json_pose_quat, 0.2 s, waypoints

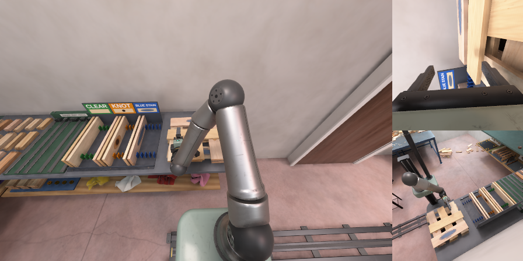R 499 226 143, 97 5 -25, -24 -5 -97, 96. Base. Camera 11 148 738, 67 -2 -74, -3 -100 0
{"arm": {"position": [0.499, 0.226, 0.143], "rotation": [0.438, -0.583, 0.532, -0.430], "gripper": 0.096}, "base": [0.000, 0.000, 0.000]}

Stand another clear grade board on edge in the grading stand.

{"arm": {"position": [0.497, 0.202, 0.140], "rotation": [0.456, -0.557, 0.533, -0.444]}}
